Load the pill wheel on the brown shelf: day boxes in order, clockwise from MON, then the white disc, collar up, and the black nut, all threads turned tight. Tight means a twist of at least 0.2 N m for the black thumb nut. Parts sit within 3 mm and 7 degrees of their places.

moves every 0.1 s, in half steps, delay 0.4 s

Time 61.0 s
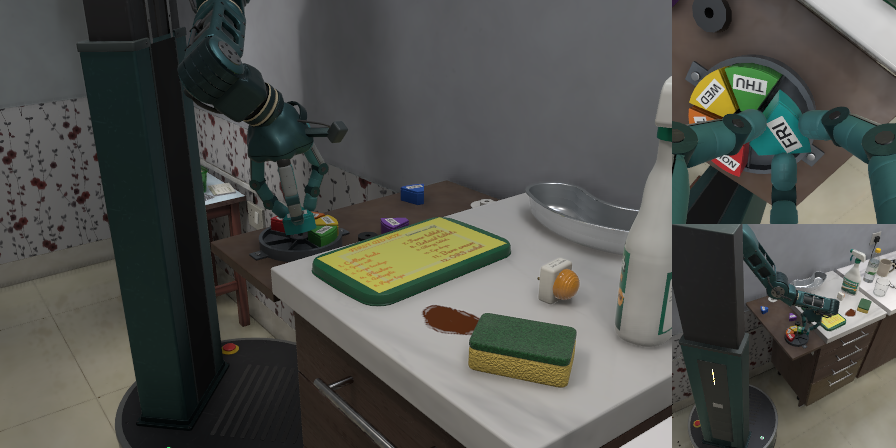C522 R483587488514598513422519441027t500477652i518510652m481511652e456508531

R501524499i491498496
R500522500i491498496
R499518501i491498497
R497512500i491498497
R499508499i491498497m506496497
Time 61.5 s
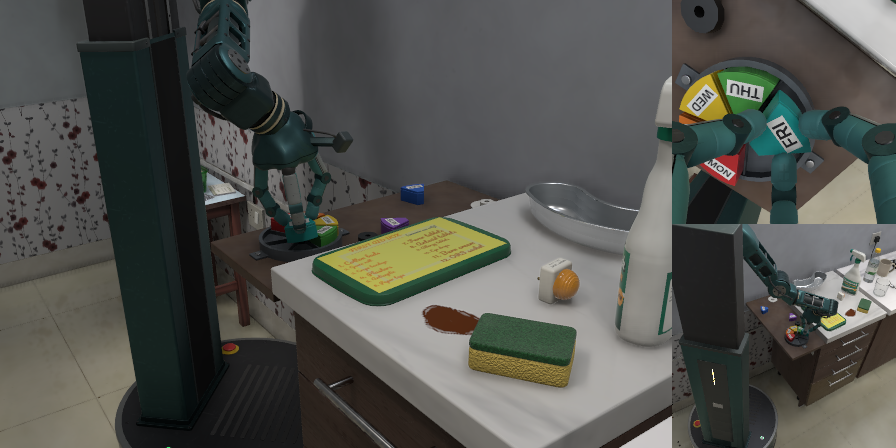C522 R483591488511599512422516440027t500477652i518510652m481511652e458507529

Ri491498496
Ri491498496
Ri491498497
Ri492498497
Rt500504499i494499498m504497498
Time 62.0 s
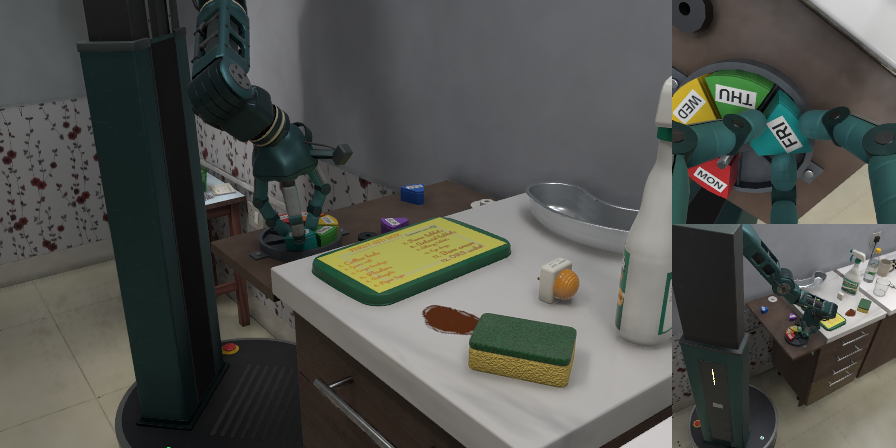C522 R483595488511599512422516440027t500477652i518510652m481511652e458504525

R500502500t500501499i498499499m501499499
Rt500499500i501500500m499500500
Rt500499500m499501500
Rt500498500i502501500m498501500
Rt500498500i502501500m498501500
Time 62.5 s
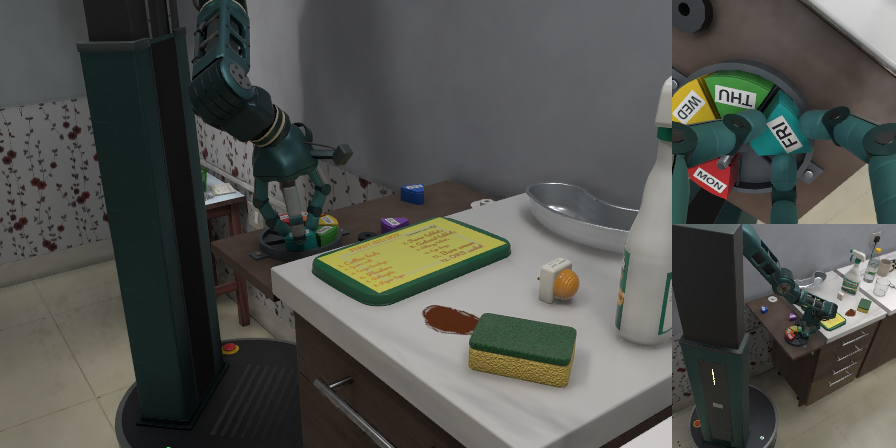C522 R483595488511599512422516440028t500477652i518511652m481511652e458504525

Rt500494500i506504500m495503500
Rt500490500i510506500m491505500
hold
hold
hold
